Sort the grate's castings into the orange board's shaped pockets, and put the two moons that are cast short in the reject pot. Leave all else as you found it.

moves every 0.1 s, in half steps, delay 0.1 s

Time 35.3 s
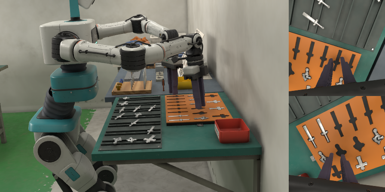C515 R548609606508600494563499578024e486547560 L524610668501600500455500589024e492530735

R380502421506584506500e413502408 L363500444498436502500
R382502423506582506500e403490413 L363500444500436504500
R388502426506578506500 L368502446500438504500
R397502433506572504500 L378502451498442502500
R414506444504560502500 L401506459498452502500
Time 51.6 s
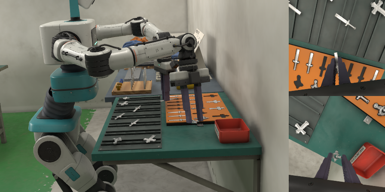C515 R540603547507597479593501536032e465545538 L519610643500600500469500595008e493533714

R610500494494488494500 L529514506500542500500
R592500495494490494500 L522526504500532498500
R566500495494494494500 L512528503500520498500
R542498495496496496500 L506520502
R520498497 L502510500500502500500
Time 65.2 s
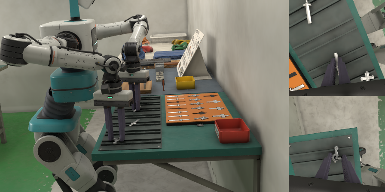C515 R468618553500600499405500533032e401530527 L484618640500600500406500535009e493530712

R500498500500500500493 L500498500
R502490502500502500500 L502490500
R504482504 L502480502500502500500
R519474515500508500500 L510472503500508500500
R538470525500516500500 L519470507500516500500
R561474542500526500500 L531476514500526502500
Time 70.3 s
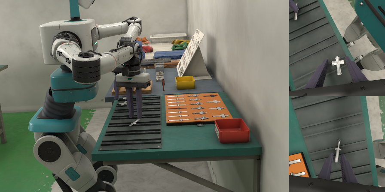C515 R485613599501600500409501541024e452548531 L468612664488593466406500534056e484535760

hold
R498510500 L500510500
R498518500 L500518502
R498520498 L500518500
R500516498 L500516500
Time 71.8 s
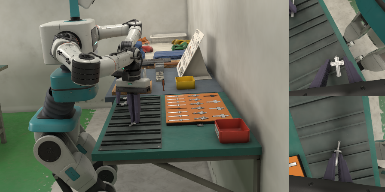C515 R484618598500600500409500541009e451550531 L468617664487593466406500535043e484538760

R511472507500488500500 L526474502500488500500
R519470515500474500500 L548470502500476500500
R530476526500460500500e544496523 L579474504500462500500
R539484533500448500500 L605482508500450500500
R547490539500436500500 L627490511500438500500e496488502
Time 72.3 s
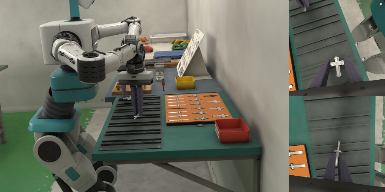C515 R488611602500600500403500523009e457549534 L479610664494593465401500517043e483534762

R553496542500428498500 L639498512500430498500e502488496
R558500546500424498500 L647500513500426498500e509496485
R558502548500422498500 L654500515500424498500e516498473
R558500548502422498500 L656500517500424498500e523494456
R558500546502422498500 L654500517502424498500
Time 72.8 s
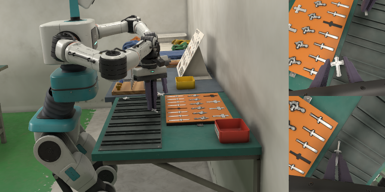C515 R503610614500600499410500456009e473550546 L518609668516593468412499452043e484533760

R558500546500422498500 L652500517502426498500
R556500546500424498500 L646500517500426496500
R553500544502428498500 L636500518502430496500
R549502538502436498500 L623502515502438496500
R538514531500448498500 L601514511502450496500
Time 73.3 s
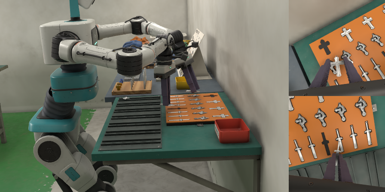C515 R519610627500600500463500407009e485550560 L559609673532594487464499407043e492534740

R528524524500460500500 L575526508502462498500
R517526515502476500500 L544528505500476498500
R508522505502488498500 L520522503500488496500
L508512501
R500502502
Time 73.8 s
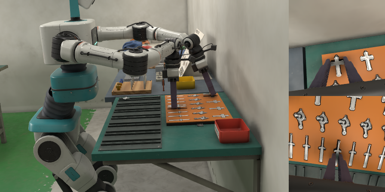C515 R526615632500600500495500400009e489552567 L576614675536593498496499400043e494540723

hold
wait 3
L500500498
L500500496
hold
L500500500
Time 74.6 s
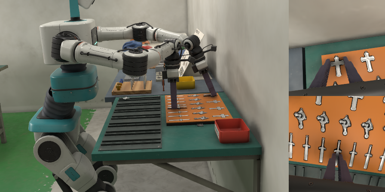C515 R526616632500600500495500400009e489552567 L577615674536593498495500400043e494540722

hold
hold
R500502500 L500504502
R500506500498500500500 L500506502502502500500
L500506500
R500502500500500500513 L500504500500500500510
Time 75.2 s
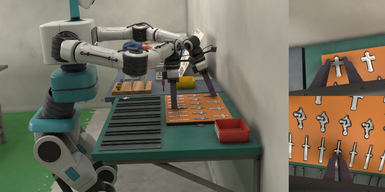C515 R526616632500600500496500400009e489553567 L577615675536593498495500400043e494541722

hold
hold
hold
hold
hold
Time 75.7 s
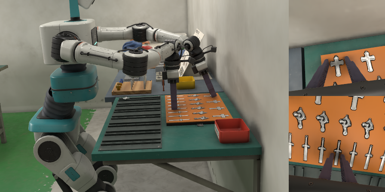C515 R526617632500600500495500400022e489553567 L576616674536593498495500400052e494541722

L502500502
R500492500 L500492502
R496480504500504500525e504486504 L496482502500500502517
R480472522500518500500e507482508 L487472511500500504500
R459470541500534500500 L474468524500500506500
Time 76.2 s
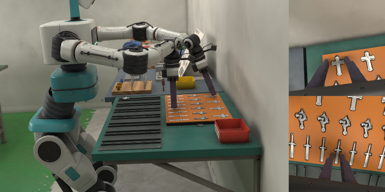C515 R525614633501600500492500400022e489551567 L576613675535594499495500400053e494540723

R439478565498550500500 L461462541501500510500
R422488584500566500500 L448460552499500514500
R411496595500576502500 L438454561499500518500
R403500599500582502500 L433446565501500520500
R399500604500584500500 L431426565501500520500
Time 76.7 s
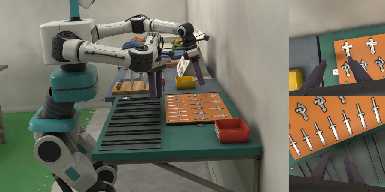C515 R505610655500600500439500421047e494552579 L562601689524597499495500400070e492532739

R401500604500584500500e516496603 L431412567501500520500e470448558
R403500599500582502500e510482606 L431428567501500520500
R409500593500578502500e500494604 L432456563501500520500
R424506580502568502500e491508591 L440480559501500518500
R439512565502554500500 L448496550501500516500
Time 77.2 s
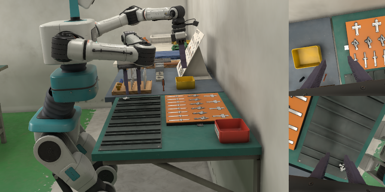C515 R478610682500600499401500486047e497552608 L544584707508600500495500400070e484521756

R463516539502534500500 L460502535501500514500
R483518517502516502500 L476502522
R494510506 L489500509500500504500
hold
R500500500
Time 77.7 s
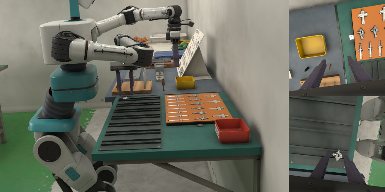C515 R471613690500600500400500508047e494555619 L536584714500600500495500400070e480521763

hold
R502502500
R500510500
R500518500
R500518500500498498500
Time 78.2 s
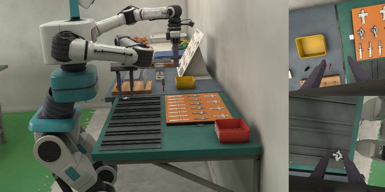C515 R471615690500600500400500508047e494555619 L536584714500600500495500400070e480521763

R500516498
R498510500
R500504500500500500481
hold
hold
